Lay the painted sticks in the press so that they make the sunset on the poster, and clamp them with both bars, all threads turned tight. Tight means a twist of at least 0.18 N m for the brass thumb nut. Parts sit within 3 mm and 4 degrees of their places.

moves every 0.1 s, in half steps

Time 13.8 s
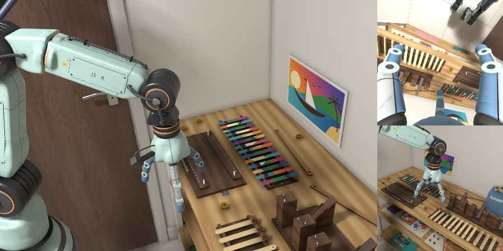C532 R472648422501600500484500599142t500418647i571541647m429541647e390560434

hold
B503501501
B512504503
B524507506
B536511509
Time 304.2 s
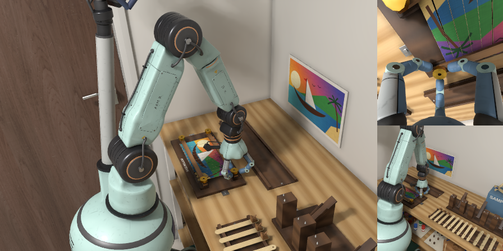C532 R515719510501600500552499585033t500475633i521512632m479512633e480580488

R500500500500388500500
R500500500500390500500
R500500500500390500500
R500500500500390500500
R500500500500390500500
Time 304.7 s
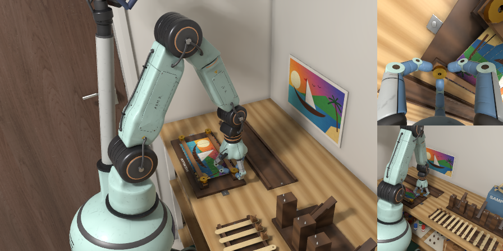C532 R515719510500600500452500588033t500475633i521512632m479512633e480580488

R500500500500390500500
R500500500500390500500
R500500500500390500500
R500500500500390500500t500505500i496498500m504498500
R500500500501388498500
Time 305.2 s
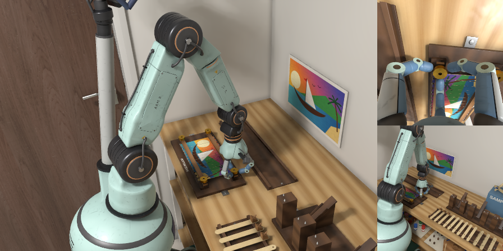C532 R515719510500600500400500502030t500478633i520512632m480511633e480580488

R500500500501396498500t500505500i496498500m504498500
R500500500500436500500t500504500i496497500m504498500
Ri496497500m504498500
Rt500499500i500499500m501500500
Rt500502497i495496496m505497496
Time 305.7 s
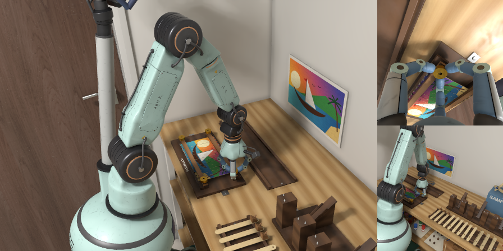C532 R515719510500600500407500464023t500481633i517510633m483510633e480580488

R500500500500508500500t500507495i490493492m511494492
R501500498500546500500t500510493i486491489m514492489
R501500498500588500500t500508496i489493493m511494493
R500498500500608500500t500506496i491495494m509495494
R500498500500612500500t500507496i489494493m510494493
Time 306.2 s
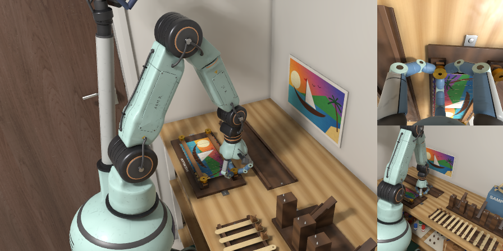C532 R515719510500600500402500517021t500482632i516509632m485509632e480580488

R500498500500612500500t500508495i488493492m512493492
R500498500500610500500i487493491
R500498500500612500500
R498498499499612502500
R498498499499610502500
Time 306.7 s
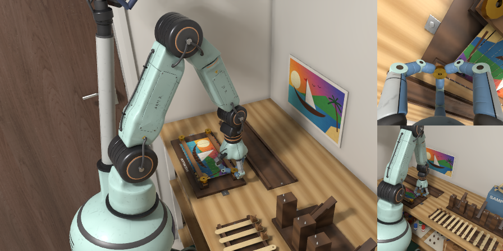C532 R515719510500600500476500597020t500482632i515509631m485509632e480580489

R500498500500610500500
R498498499500610500500
R498498499500612500500
R499498502500610500500
R499498502500610500500
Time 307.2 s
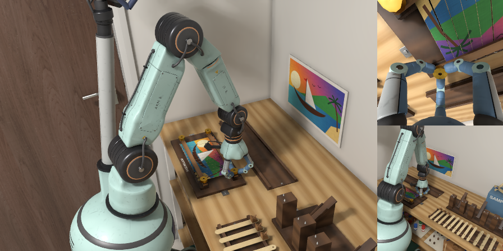C532 R515719510500600500572500569020t500481632i517507631m486510632e480580489

R499498502500610500500t500509495m510491492
R499498502500606500500
R500498500500582500500i486500492m508487491
R500498500500552500500i485503493m507484491
R500498500500540500500
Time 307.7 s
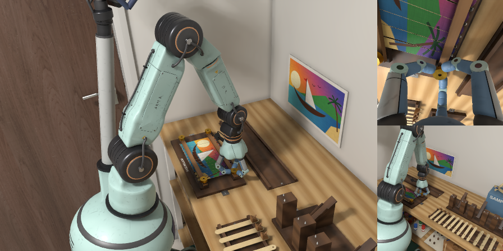C532 R515719510500600500600500502019t500482631i517502631m488514631e480580489

R500500500500500500500i484505492m506482491
hold
Ri484506492m506481491
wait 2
Ri485504493
R498500499500500500500t500504498i494500497m505494496
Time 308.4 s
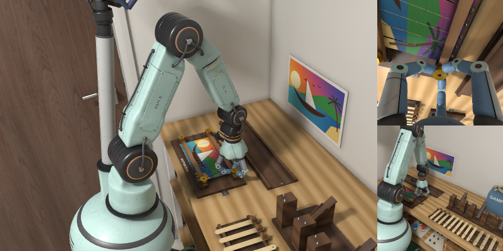C532 R515719511500600500600500506019t500482631i516503631m486512632e480580489

R498500499500498500500t500499500i500499500m501500500
R501500498500498500500t500497500i502501500m499501500
R500496500500496500500t500495500i503503500m496501500
R499482502500494500500t500492500i507508500m491502500
R498466506500488500500t500493501i508509501m490501500
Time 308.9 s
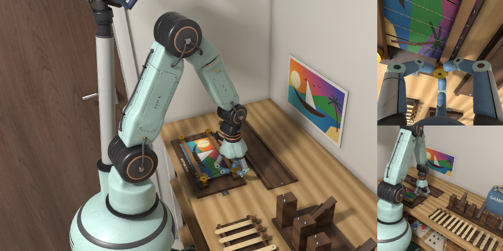C532 R515717511500600500599500510028t500477632i520506631m483515632e479579488

R492464522502460501500t500496501i504507501m493500500
R487474541502430501500i501504501m497499501
R485486553500414500500i499502501
R486496555500406500500
R484500554502404501500
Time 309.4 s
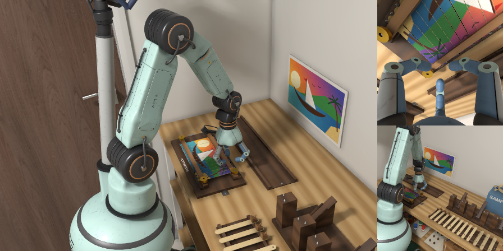C532 R512711520500600500580500560039t500473633i524513632m476514633e474577489

R482500553502404501500
R484500554500406500500m500499500
R483502556500404500500
R483500556502404501500
R482500553502406501500
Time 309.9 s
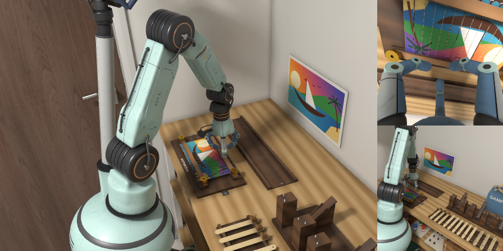C532 R507711536500600499492501600039t500473633i524513633m476514633e475579496

R484500554502406501500
R484500554500404500500
R484500554500404500500
R484500554502406501500
R484502554502404501500
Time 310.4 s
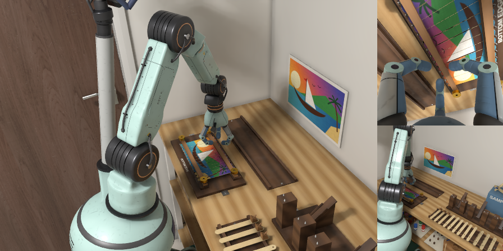C532 R503711551500600499417501556039t500473633i524513633m476513633e475582504

R484500554502404501500
R483500556500406500500
R483500556501406498500
R484502554502404501500
R482500553502404501500
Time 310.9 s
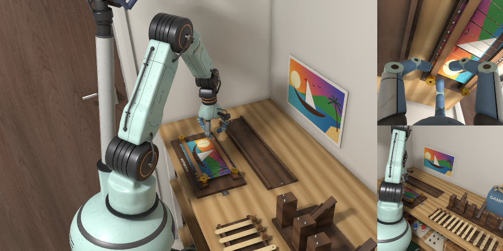C532 R498711566501600499405500468039t500473633i524513633m476513633e474586512

R484500551500408500500
R485502550500414500500
R488508537502434501500
R493514525502456501500
R497510513500478500500
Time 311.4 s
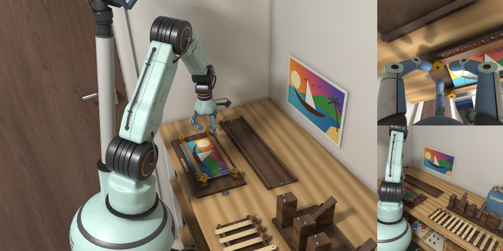C532 R495713578501600500447500415039t500473633i524513633m476513633e473590519

R499504502500494500500
hold
hold
hold
R502512501501504498500
